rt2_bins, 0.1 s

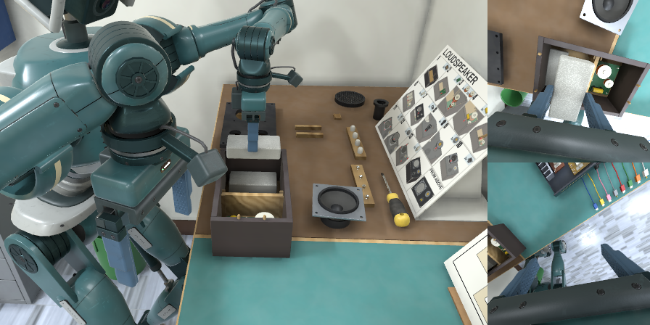R 382 -313 309, 0 0 -100, 0 -100 0, 110. L 331 130 178, 0 -1 -100, 35 -94 1, 54. Base. Camera 606 -600 656, -31 76 -57, 93 38 0

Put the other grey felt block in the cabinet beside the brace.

0 128 128 128 128 128 128 0 128 127 121 128 128 128 152 128 128 128
